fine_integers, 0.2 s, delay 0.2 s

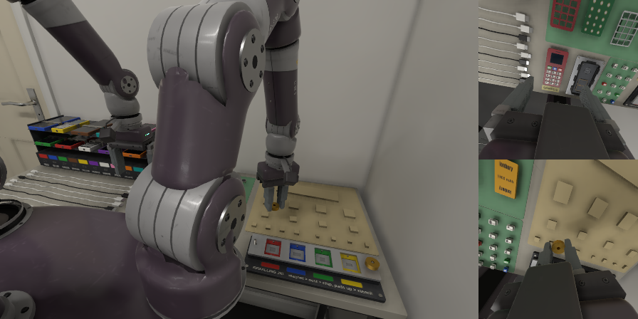R 380 -273 64, 1 1 -100, 50 -87 0, 26. L 332 92 143, 0 0 -100, 0 -100 0, 94. Base. Camera -128 -286 438, 88 19 -44, 22 -98 1
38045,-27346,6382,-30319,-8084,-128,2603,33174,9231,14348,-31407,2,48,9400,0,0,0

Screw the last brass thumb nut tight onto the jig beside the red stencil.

30940,-25139,6428,-25567,-18185,-29,1810,33188,9232,14344,-31405,2,19,9400,-19,-15,0
